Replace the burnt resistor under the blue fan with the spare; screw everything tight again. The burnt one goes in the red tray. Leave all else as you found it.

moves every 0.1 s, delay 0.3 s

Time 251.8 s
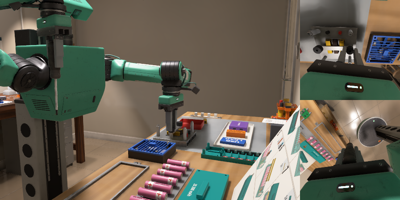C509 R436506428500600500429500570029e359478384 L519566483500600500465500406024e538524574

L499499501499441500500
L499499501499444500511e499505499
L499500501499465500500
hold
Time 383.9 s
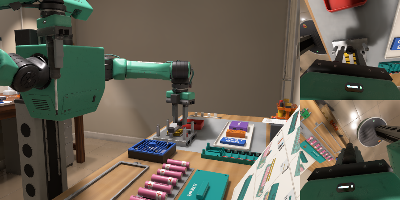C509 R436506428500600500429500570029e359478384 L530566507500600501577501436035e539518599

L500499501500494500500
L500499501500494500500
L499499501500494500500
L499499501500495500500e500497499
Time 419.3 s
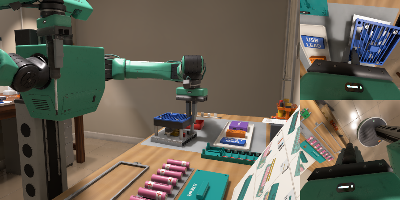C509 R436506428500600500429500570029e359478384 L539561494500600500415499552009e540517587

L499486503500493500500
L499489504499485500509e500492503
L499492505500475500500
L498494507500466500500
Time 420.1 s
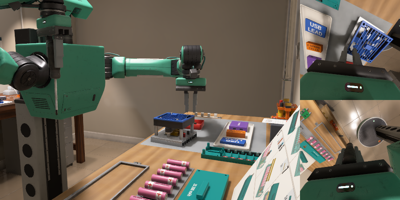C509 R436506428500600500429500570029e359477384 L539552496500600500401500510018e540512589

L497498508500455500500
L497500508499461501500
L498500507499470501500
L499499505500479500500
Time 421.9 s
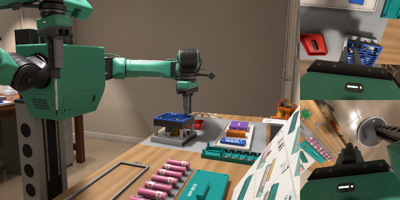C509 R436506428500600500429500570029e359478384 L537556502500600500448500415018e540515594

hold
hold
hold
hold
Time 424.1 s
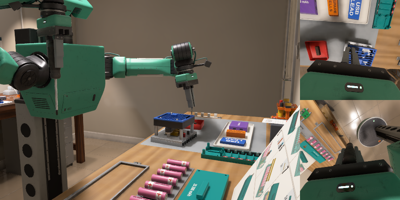C509 R436506428500600500429500570029e359477384 L541548500518598489448500415008e539511598

hold
hold
L499500501498500498500
L499501501496500497500
L499501502
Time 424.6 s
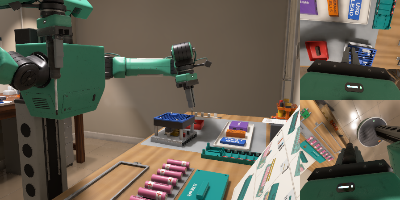C509 R436506428500600500429500570029e359477384 L541548500518598489448500415008e539511598

L499501502
L500501501
L500502500
hold
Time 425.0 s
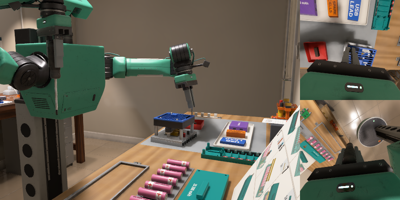C509 R436506428500600500429500570029e359477384 L541549500521597486448498415008e539512599

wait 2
L499499502
L500501503
L500505502e500500502
L500508501
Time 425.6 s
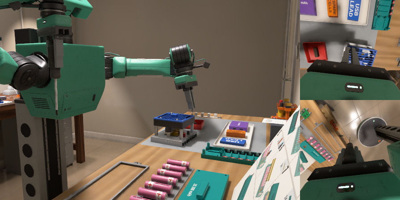C509 R436506428500600500429500570029e359477384 L541549500521597486448499415008e539512599

L500509501
L499509502
L499505502
L499501501
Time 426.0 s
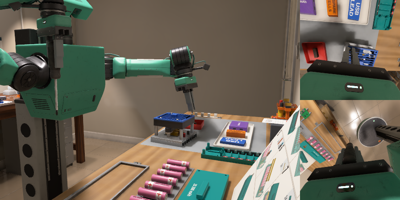C509 R436506428500600500429500570029e359478384 L541552500521597486448498415008e539513600

hold
hold
L500499501500500500510
hold
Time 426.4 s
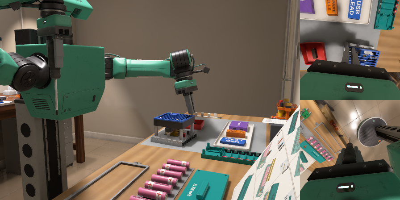C509 R436506428500600500429500570029e359478384 L541554501521597486448499415008e539514600

hold
hold
L498498500
L492494493501500502500
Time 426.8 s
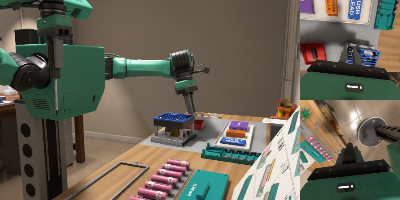C509 R436506428500600500429500570029e359478384 L541554501520597486448499415018e539514600

L485489484503500505500
L474492471506500509500
L466497461508500512500
Re502499500 L468499463508500511500e498497446
L475499473506500508500e496498459
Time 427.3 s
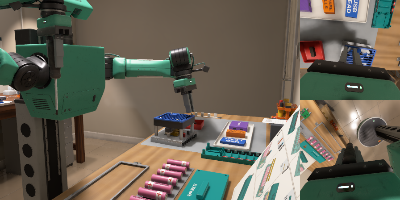C509 R436506428500600500429500570029e359478384 L538552497517598488448499415018e540513595

L485499487503500505500e497500477
hold
L500499502
hold
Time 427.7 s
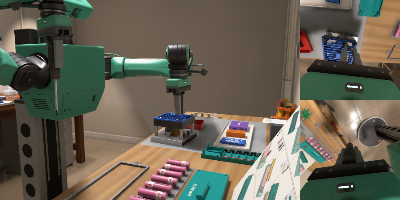C509 R436506427500600500429500570029e359478384 L525551482502600499448500414018e539512573

hold
hold
hold
hold
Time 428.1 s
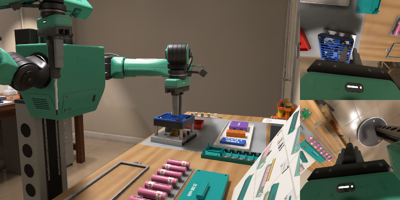C509 R436506428500600500429500570029e359478384 L524551481500600500448500414018e539512571

L500506502
L500512502
L500512502
L500507502
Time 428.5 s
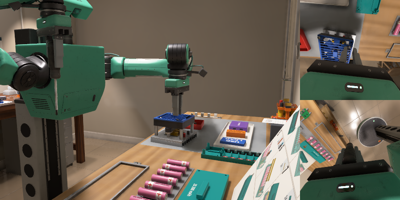C509 R436506428500600500429500570029e359478384 L524552481500600500448500414018e539512572

hold
hold
L500499501500499500482
hold
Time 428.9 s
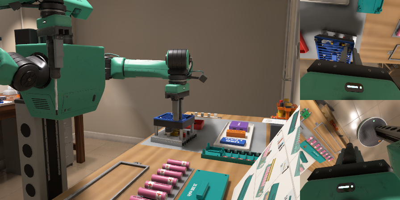C509 R436506428500600500429500570029e359478384 L524556481500600500448500414018e539514572

hold
hold
hold
hold
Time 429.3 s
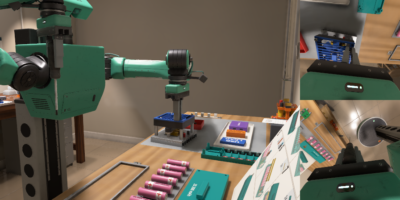C509 R436506428500600500429500570029e359478384 L525556481500600500449500414008e539515572

L499499501497500495500
L499498501494500490500
L499497502493500488500
L500496502493500489500
L500490501496500493500
L500484501
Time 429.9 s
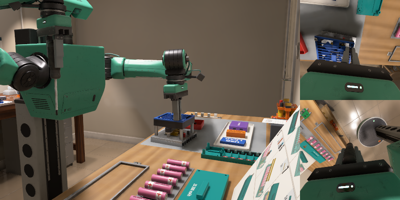C509 R436506428500600500429500570029e359478384 L524556481509599495449500414008e539514575

L499480501
L500482501
L503489498
L505496495e500496496
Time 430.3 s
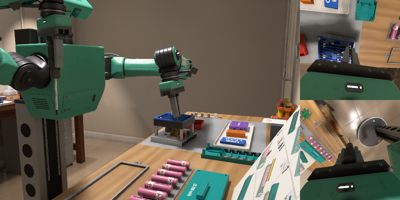C509 R436506428500600500429500570029e359478384 L525552481518598490449500414008e539512575

L506500494e499497496
L506501495
L504500497
hold
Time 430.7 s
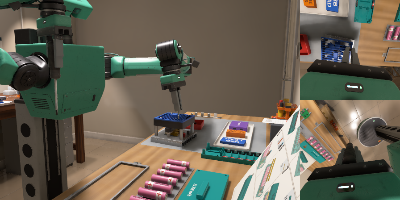C509 R436506428500600500429500570029e359477384 L526547480518598490449500414008e539509574

hold
hold
hold
hold
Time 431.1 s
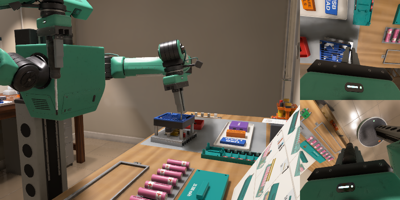C509 R436506428500600500429500570029e359478384 L528548478518598490449500414008e539508573

hold
L500500502498500499500
L501501503497500498500
L501502502
L500502501
L499502501
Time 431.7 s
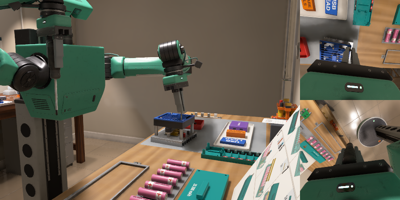C509 R436506428500600500429500570029e359478384 L528548478519598488449499414008e539509573

L499501501
hold
hold
L499500502
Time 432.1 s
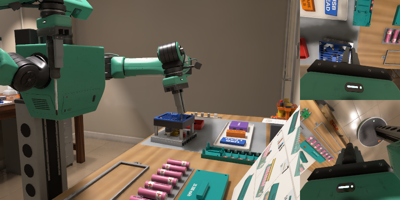C509 R436506428500600500429500570029e359478384 L528549478519597487449499414008e539510574

L499501502
L499505502
L499508502
L500509502
L500509501
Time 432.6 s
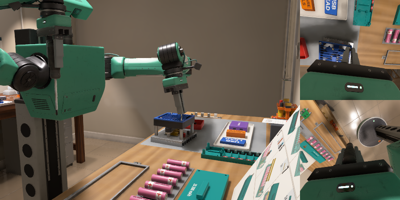C509 R436506428500600500429500570029e359478384 L528550478519597487449499414008e539510575

L499506501
hold
hold
L499498502499500500511
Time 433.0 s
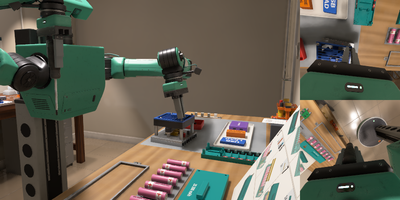C509 R436506428500600500429500570029e359478384 L528554478519597488449499414008e539513575

hold
hold
L495496504501500501500
L488490509503500503500
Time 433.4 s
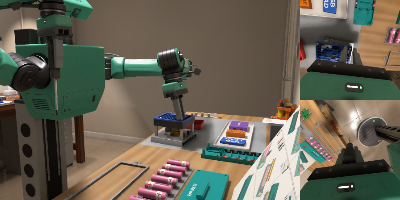C509 R436506428500600500429500570029e359478384 L528554478519597487449498414019e539513575

L476490516505500507500
L465495523507500511500
L464499524507500511500e500502502
L471500520506500509500e500501501
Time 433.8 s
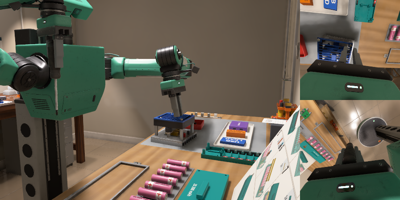C509 R436506428500600500429500570029e359478384 L522552482514599491449499414019e539512575

L482500513504500506500
L492499506
hold
hold
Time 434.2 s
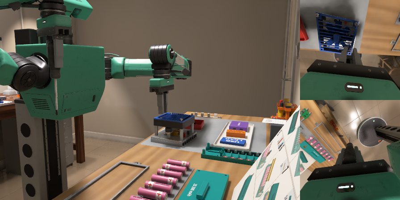C509 R436506428500600500429500570029e359478384 L510552490501600499449500414019e539513577

hold
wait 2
L500506501
L500512501
L500512501
